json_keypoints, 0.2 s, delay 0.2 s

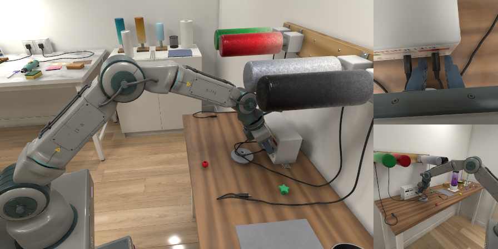R 793 -23 839, 49 -12 -86, -26 -97 -1, 26. Camera 334 -501 1344, 27 79 -55, 94 -34 -3
{"arm": {"points": [735.0, -8.6, 942.6, 799.3, -1.4, 839.0, 787.5, -45.5, 838.7]}}

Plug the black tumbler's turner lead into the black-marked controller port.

{"arm": {"points": [685.6, -1.0, 963.1, 750.1, 6.0, 859.6, 738.1, -38.1, 859.2]}}
